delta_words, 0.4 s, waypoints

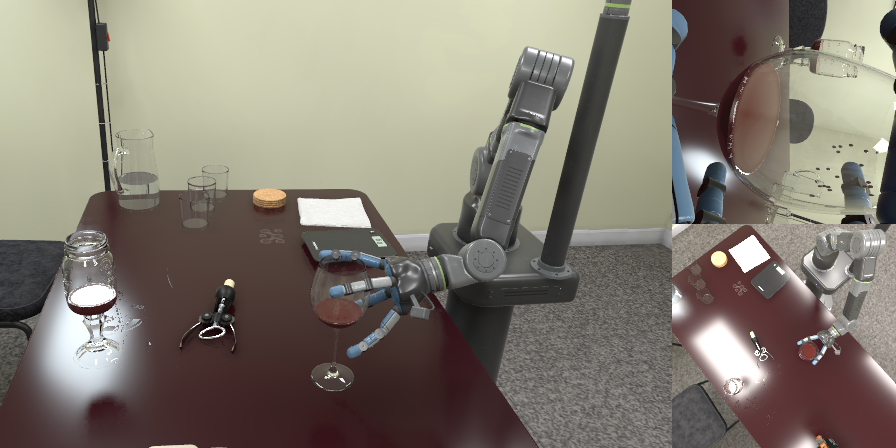R 47 534 861, -94 31 -14, -32 -67 67, 150, tips 0 -86 147, 86 0 146, 0 86 147, -87 0 147. Camera 695, 3 41 91, 100 -7 0

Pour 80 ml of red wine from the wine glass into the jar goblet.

R right 39 up 3 away 4t500499500i500500500m500500499r500500499
